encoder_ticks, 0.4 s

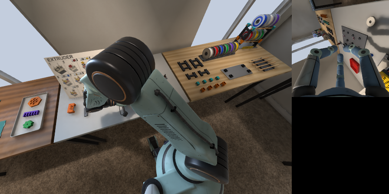R joints -48 37 105 -50 88 23, 339 151 914, 16 -87 -46, 61 45 -65, 18, tips 0 -17 147, 15 9 147, -15 8 147. Torso joints 221. Base. Head -17 61. Camera 38 191 1450, 46 -14 -88, -30 -95 0
1505,2474,3239,1484,3049,2305,18,0,-17,147,15,9,147,-15,8,147,221,0,0,2048,1850,2743

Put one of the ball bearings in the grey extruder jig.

1684,2416,3122,1706,2964,2491,18,0,-17,147,15,8,147,-15,8,147,221,0,0,2048,1850,2743
